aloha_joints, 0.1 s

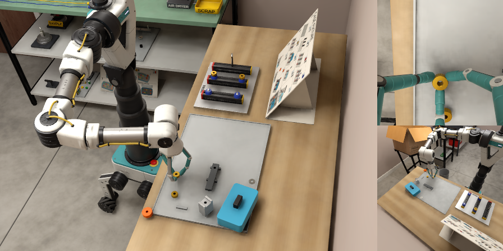R joints 75 79 -79 103 -95 86 -137, 445 -402 37, 0 0 -100, 95 -32 0, 19, tips 0 -16 198, 14 8 198, -14 8 198. Torso joints 358. Base. Camera 1021 -1274 1375, -34 60 -72, 91 40 -9
[1.309, 1.374, -1.374, 1.801, -1.653, 1.493, -2.396, 0.11, 0.000, -0.016, 0.198, 0.014, 0.008, 0.198, -0.014, 0.008, 0.198, 0.358, 0.000, 0.000, 0.000]

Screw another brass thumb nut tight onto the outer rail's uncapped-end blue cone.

[1.383, 1.344, -1.337, 1.824, -1.619, 1.599, -2.392, 0.02, 0.000, -0.002, 0.194, -0.004, -0.003, 0.191, 0.004, -0.001, 0.192, 0.357, 0.000, 0.000, 0.000]
